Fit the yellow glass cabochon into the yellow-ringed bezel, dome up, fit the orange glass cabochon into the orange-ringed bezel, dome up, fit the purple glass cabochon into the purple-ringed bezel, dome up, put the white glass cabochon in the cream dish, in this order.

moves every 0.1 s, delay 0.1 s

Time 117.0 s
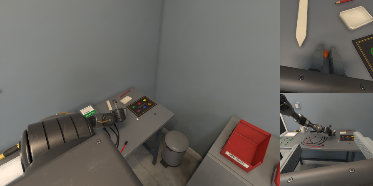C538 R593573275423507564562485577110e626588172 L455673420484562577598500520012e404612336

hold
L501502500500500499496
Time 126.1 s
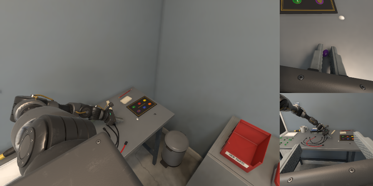C538 R593573275423507564562485577110e626589172 L464674397570565529538500408013e387586338

hold
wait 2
L502496501500499500500
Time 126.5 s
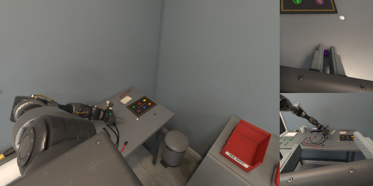C538 R593573275423507564562485577110e626589172 L464674397570565529538500408013e387586338

L505491504500497500500
L513486511500492500500
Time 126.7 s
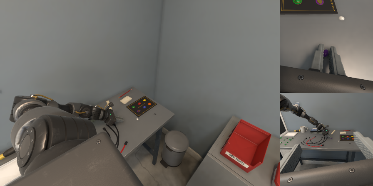C538 R593573275423507564562485577110e626589171 L465672398570565531540500408013e387586338

L520486516500488500500
L528488522500484500500
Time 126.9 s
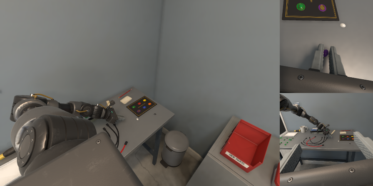C538 R593573275423507564562485577110e626589172 L469669401567565536548500412013e388586339

L531492526500482500500
L532494528500481500500
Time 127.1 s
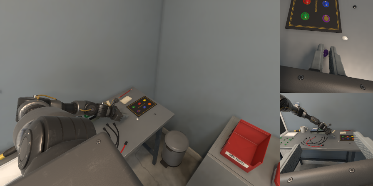C538 R593573275423507564562485577110e626588172 L476667407562565545559500419013e391591340

L532497527500481500500
L530499525500482500500
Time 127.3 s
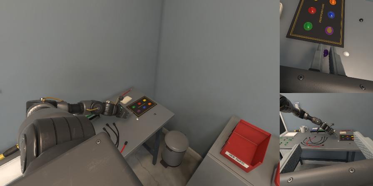C538 R593573275423507564562485577110e626588172 L482667413555565553570500428013e397597342

L527501522500484500500
L522503518500487500500
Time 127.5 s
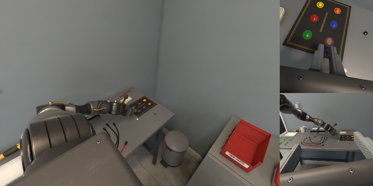C538 R593573275423507564562485577110e626588172 L488667417548565559578500437013e403603343

L518505514500490501500
L511505509500493501500
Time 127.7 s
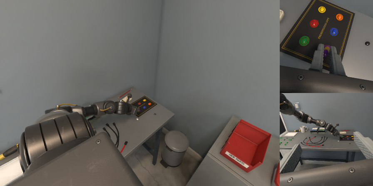C538 R593573275423507564562485577110e626588172 L492668421543565562582500443013e408608344

L506505505500496500500
L502504501
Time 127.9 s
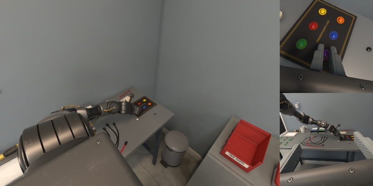C538 R593573275423507564562485577110e626588171 L494669422541565564584500446013e411610344

hold
hold
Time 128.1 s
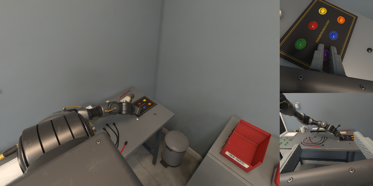C538 R593573275423507564562485577110e626588172 L494669422541565564584500446013e411610344

hold
L500502499
L499505499
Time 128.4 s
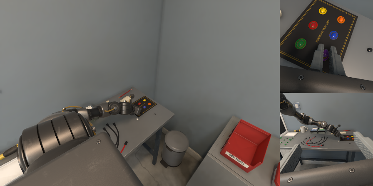C538 R593573275423507564562485577110e626588172 L494669422541565564584500446013e411611344

L499506499
L500505500
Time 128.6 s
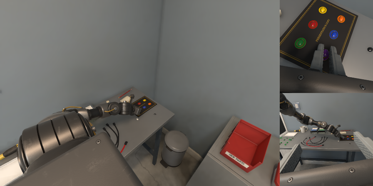C538 R593573275423507564562485577110e626589172 L493671422541565564584500446013e412611343

L500504500
L500503500
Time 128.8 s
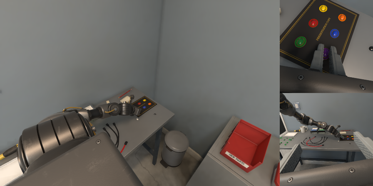C538 R593573275423507564562485577110e626589172 L494672422541565564584500446013e412612343

hold
hold
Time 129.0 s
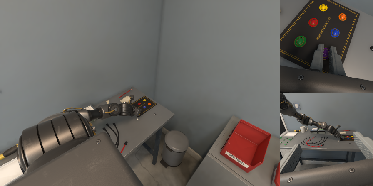C538 R593573275423507564562485577110e626589172 L494672422541565564584500446013e412612343

hold
L500500500500500500509
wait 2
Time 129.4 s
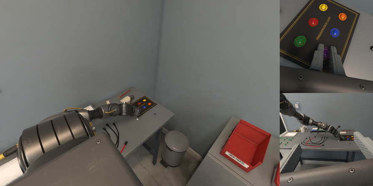C538 R593573275423507564562485577110e626589172 L494672422541565564584500446013e412612343

hold
hold
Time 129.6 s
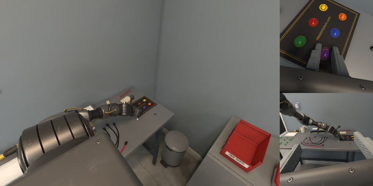C538 R593573275423507564562485577110e626589172 L494672422541565564584500446022e412612343

L500500499
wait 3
L500496499500499500500
L499492497500497500500
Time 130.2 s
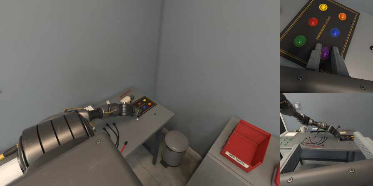C538 R593573275423507564562485577110e626589172 L494672422541565564584500446022e412612343

L498490494500493500500e498505494
L498491491500488500500e500510491
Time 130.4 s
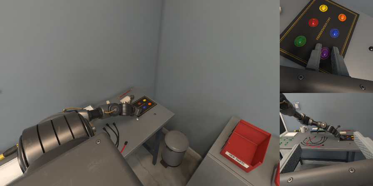C538 R593573275423507564562485577110e626589171 L493670421539565565586500449022e411612342

L498492489501485500500
L498493487501483500500
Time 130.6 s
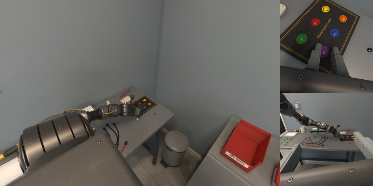C538 R593573275423507564562485577110e626588172 L493668419533565569590500457022e412614340

L498496486501482500500
L498497485501481500500
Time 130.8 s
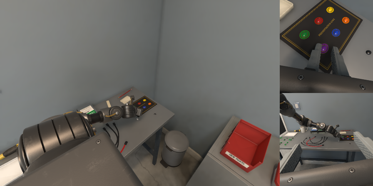C538 R593573275423507564562485577110e626588172 L492667416524564573595500469022e413617338

L497498485500481500500
L498498485500481500500
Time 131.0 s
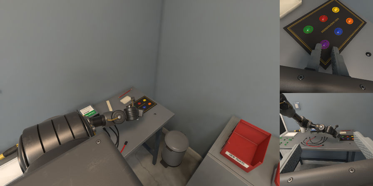C538 R593573275423507564562485577110e626588172 L492666413514564576598500482022e416619338

L498500485501481500500
L498501486501482500500
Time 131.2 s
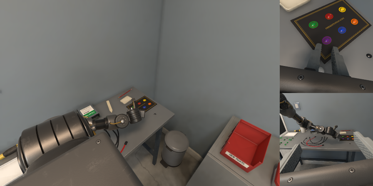C538 R593573275423507564562485577110e626588172 L491666409503564577600500496022e420618343

L496502488500483500500
L496502489500484501500
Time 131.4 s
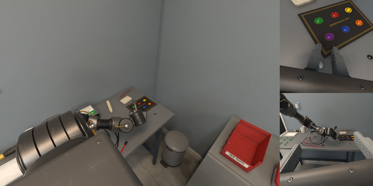C538 R593573275423507564562485577110e626588172 L491667406494564577600499508022e424614349

L497502490500487501500
L498502493501490501500
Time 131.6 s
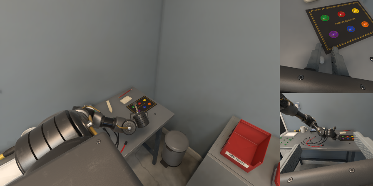C538 R593573275423507564562485577110e626588172 L490667404487564576599499517022e427612352

L499504495501493500500
L499503498500496500500
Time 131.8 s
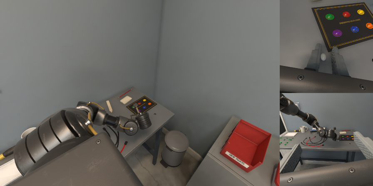C538 R593573275423507564562485577110e626588172 L490668402480563575597500526022e431609356

hold
L500501499
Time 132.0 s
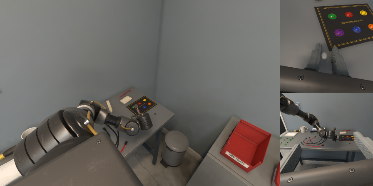C538 R593573275423507564562485577110e626588172 L489669402479563575596500528022e432609355

hold
L500500500
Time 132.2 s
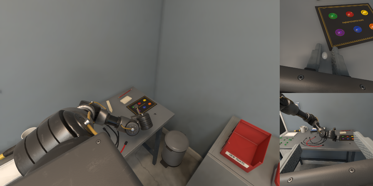C538 R593573275423507564562485577110e626588172 L490669402479563574596500528022e432610355

L500500500500500500497
L500503500500503500500
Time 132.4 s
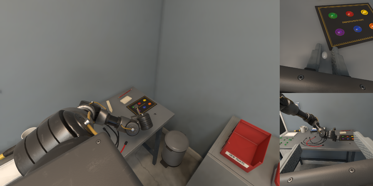C538 R593573275423507564562485577110e626588172 L489669402479563574596500528022e432610355

L500506501500505500500
L500508501
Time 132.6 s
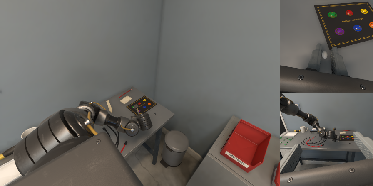C538 R593573275423507564562485577110e626588172 L490670402481563575597500524019e431611354

L500508500
L501507500
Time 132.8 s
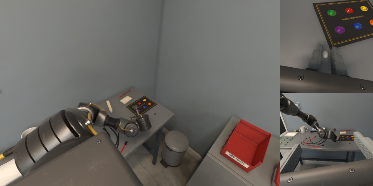C538 R593573275423507564562485577110e626588172 L490672402482563575597500524019e431611354

L501505500
L500503500
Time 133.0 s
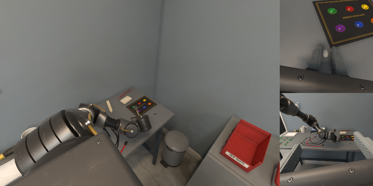C538 R593573275423507564562485577110e626588172 L490673402482563575597500524019e431612353

hold
hold
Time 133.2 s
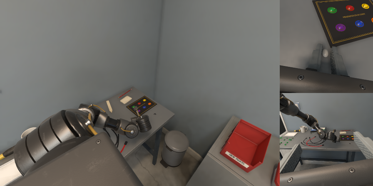C538 R593573275423507564562485577110e626588172 L490673402482563575597500524019e431612353

L500501500
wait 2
L500501500500500500497
hold
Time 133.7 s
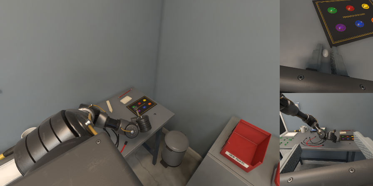C538 R593573275423507564562485577110e626588172 L490673402482563575597500524019e431612353

hold
L500501500500500500497
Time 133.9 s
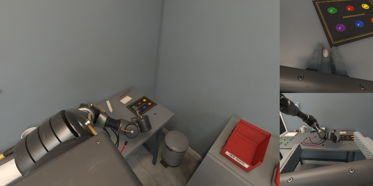C538 R593573275423507564562485577110e626588172 L490673402482563575597500524016e431612353

hold
L500501500500500500497
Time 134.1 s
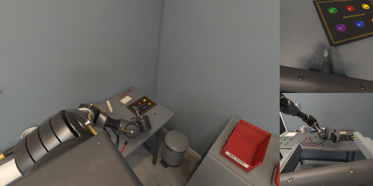C538 R593573275423507564562485577110e626588172 L490673402482563575597500524013e432612353

hold
hold
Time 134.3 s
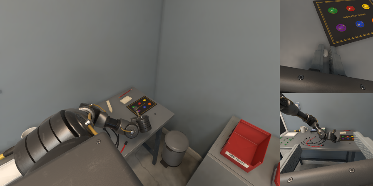C538 R593573275423507564562485577110e626588172 L489673402481563576597500524012e431612354

L501501500499501500496
L501501500499501500509
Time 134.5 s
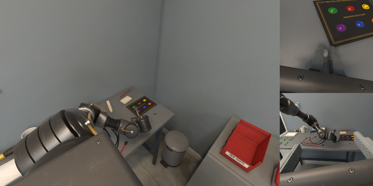C538 R593573275423507564562485577110e626588172 L490673402482563575597500523012e431612353

hold
hold
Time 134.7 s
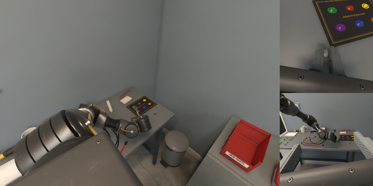C538 R593573275423507564562485577110e626588172 L490673402482563575597500523013e431612353

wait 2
L499497502
L497492506500499500500
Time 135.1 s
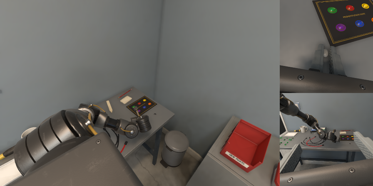C538 R593573275423507564562485577110e626588172 L490673402482563575597500523013e431612353

L493487516500498500500
L488485526500498500500
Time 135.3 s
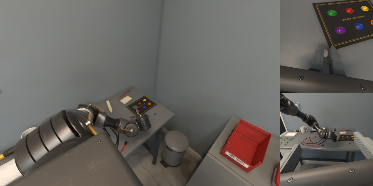C538 R593573275423507564562485577110e626588172 L489671404481563575597500524013e430612353

L482487536501497500500e494518480
L479488544501496500500e500521479
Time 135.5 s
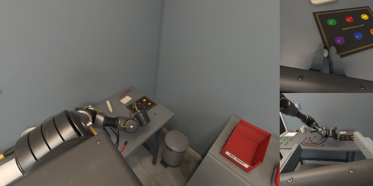C538 R593573275423507564562485577110e626588172 L485668413480564574597500526013e428617348

L477491548501496500500
L477493548501496500500
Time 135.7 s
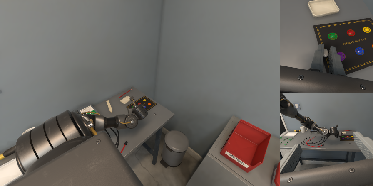C538 R593573275423507564562485577110e626588172 L480666423477564574596500529013e429621344

L477495548501496500500
L477496548501496500500
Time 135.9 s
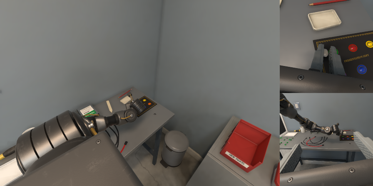C538 R593573275423507564562485577110e626588172 L475665433475563573595500532013e432623343

L480498543500497500500
L482499539500497500500
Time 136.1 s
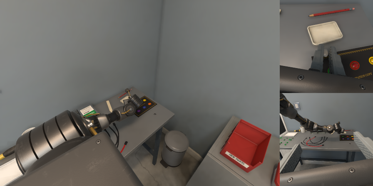C538 R593573275423507564562485577110e626588172 L470664442473563572594500535013e435623344

L487501531
L490503524501499499500e515496508
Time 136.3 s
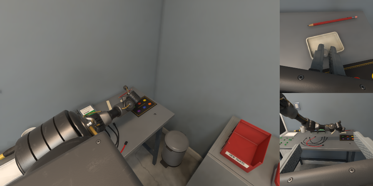C538 R593573275423507564562485577110e626588172 L468665448472564572593501536013e437622345

L494503516501499499500e512498505
L497503509
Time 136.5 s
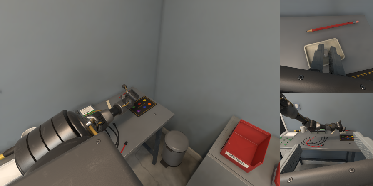C538 R593573275423507564562485577110e626589171 L466666452472564572593500537013e440622347

hold
hold
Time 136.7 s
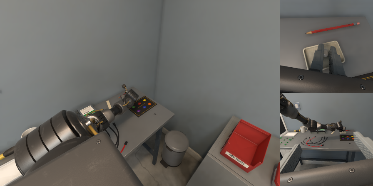C538 R593573275423507564562485577110e626588171 L465667453471563572593500537013e442621348

hold
hold
hold
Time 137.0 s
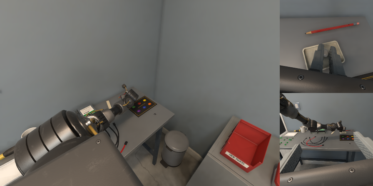C538 R593573275423507564562485577110e626588172 L465666453471563572593499537013e442621348

L500504500
L500508500
L500511500
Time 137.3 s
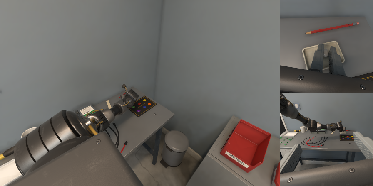C538 R593573275423507564562485577110e626588172 L465668454471563572593499537013e443621348

L500511500
L501510500
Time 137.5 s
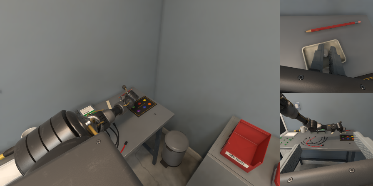C538 R593573275423507564562485577110e626588172 L465670454471563572593499537013e444622348

L501507500
L500504500
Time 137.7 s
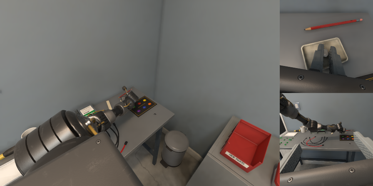C538 R593573275423507564562485577110e626588172 L465672454471563572593499537013e445622348

L499501500500500500510
L499501500500500500508
